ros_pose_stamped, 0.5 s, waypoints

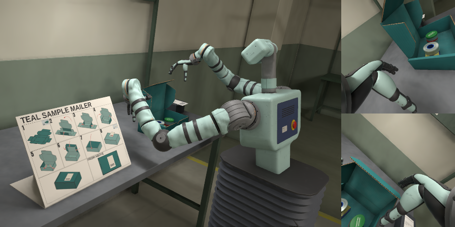R 604 8 1080, 15 15 -98, 97 17 18, 81, tips 12 -10 103, 18 89 104, 3 89 106. L 604 313 899, -7 -12 -99, -84 54 -1, 81, tips 13 11 103, 18 -89 104, 3 -90 106. Base. Camera -469 1346 1441, 60 -74 -32, -74 -66 14
right_pose: {position: {x: 0.6043, y: 0.0076, z: 1.0800}, orientation: {x: 0.637, y: 0.763, z: 0.108, w: 0.009}}
right_gripper: {position: 0.0806}
right_thumb: {thumb_x: 0.0124, thumb_y: -0.0101, thumb_z: 0.1033}
right_index: {index_x: 0.0179, index_y: 0.0890, index_z: 0.1043}
right_middle: {middle_x: 0.0033, middle_y: 0.0891, middle_z: 0.1056}
left_pose: {position: {x: 0.6045, y: 0.3125, z: 0.8991}, orientation: {x: 0.480, y: -0.874, z: 0.038, w: 0.060}}
left_gripper: {position: 0.0806}
left_thumb: {thumb_x: 0.0126, thumb_y: 0.0106, thumb_z: 0.1032}
left_index: {index_x: 0.0181, index_y: -0.0889, index_z: 0.1043}
left_middle: {middle_x: 0.0031, middle_y: -0.0897, middle_z: 0.1056}
base: {forward: 0.0000, left: 0.0000, turn_left: 0.000}

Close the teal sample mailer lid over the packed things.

right_pose: {position: {x: 0.6682, y: 0.0504, z: 1.0318}, orientation: {x: 0.632, y: 0.771, z: 0.079, w: -0.026}}
right_gripper: {position: 0.0801}
right_thumb: {thumb_x: 0.0124, thumb_y: -0.0094, thumb_z: 0.1037}
right_index: {index_x: 0.0179, index_y: 0.0878, index_z: 0.1046}
right_middle: {middle_x: 0.0033, middle_y: 0.0892, middle_z: 0.1055}
left_pose: {position: {x: 0.6249, y: 0.3235, z: 0.8800}, orientation: {x: 0.455, y: -0.888, z: 0.035, w: 0.063}}
left_thumb: {thumb_x: 0.0126, thumb_y: 0.0106, thumb_z: 0.1034}
left_index: {index_x: 0.0180, index_y: -0.0889, index_z: 0.1045}
left_middle: {middle_x: 0.0032, middle_y: -0.0899, middle_z: 0.1055}
base: {forward: -0.0006, left: -0.0006, turn_left: 0.000}
